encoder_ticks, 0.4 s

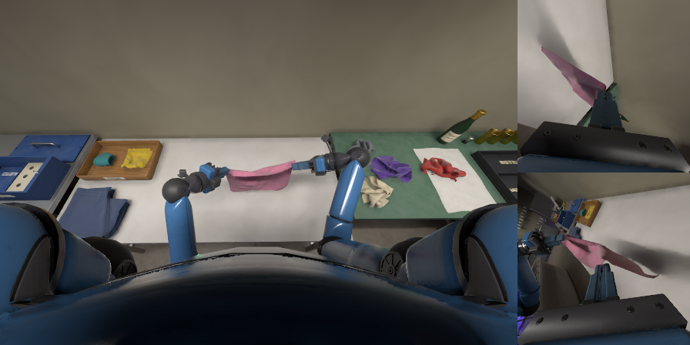R joints 19 6 112 64 -110 155, 473 -151 343, 17 83 -52, 63 -50 -59, 2. L joints 7 -16 138 34 -80 -122, 448 135 348, 65 -48 -59, 51 -30 80, 2. Torso joints 837. Base. Head 0 60. Camera 97 0 946, 50 0 -87, 0 -100 0
2262,2119,3318,2775,799,3812,2,2123,1868,3620,2433,1143,654,2,837,0,0,2048,2049,2731

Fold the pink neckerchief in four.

2264,2127,3325,2807,770,3929,0,2151,1856,3624,2475,1167,594,1,837,0,0,2048,2048,2731
